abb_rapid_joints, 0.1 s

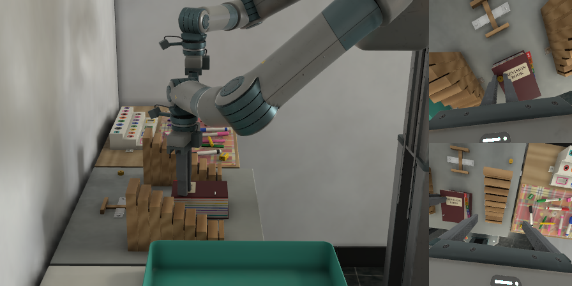R joints 52 43 -69 114 63 -95 65, 516 -216 213, 0 0 -100, -1 -100 0, 128. L joints 51 20 -83 90 53 -83 53, 536 50 80, 0 0 -100, -29 -96 0, 17. Torso joints 902. Base. Camera 477 1567 760, -1 -94 -34, -100 1 1
T_ROB_R: MoveAbsJ [51.8,42.6,-68.6,113.8,62.5,-95.0,65.1], vmax, fine, tool0;
T_ROB_R: g_MoveTo 127.9;
T_ROB_L: MoveAbsJ [51.2,19.8,-83.3,90.1,53.3,-82.9,53.2], vmax, fine, tool0;
T_ROB_L: g_MoveTo 17.0;
Set_torso [901.7];
Set_base [0.0,0.0,0.0];

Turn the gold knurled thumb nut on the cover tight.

T_ROB_R: MoveAbsJ [51.8,42.7,-68.6,113.9,62.6,-95.0,65.1], vmax, fine, tool0;
T_ROB_L: MoveAbsJ [54.8,20.1,-88.8,90.1,56.4,-79.5,26.1], vmax, fine, tool0;
T_ROB_L: g_MoveTo 11.8;
